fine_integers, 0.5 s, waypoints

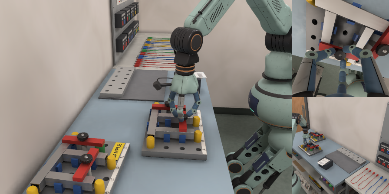R 397 402 939, -1 1 -100, -19 -98 0, 31, tips 0 -24 146, 22 3 145, -17 19 145. Base. Camera 425 1221 1370, 11 -91 -41, -99 -12 0
39723,40243,93916,-31222,2981,120,3127,0,-2352,14568,2165,280,14497,-1692,1914,14513,0,0,0

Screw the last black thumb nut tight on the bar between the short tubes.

38705,39342,98292,-31224,2978,123,3213,0,-2363,14566,2169,944,14531,-1931,1539,14603,6,-11,-1
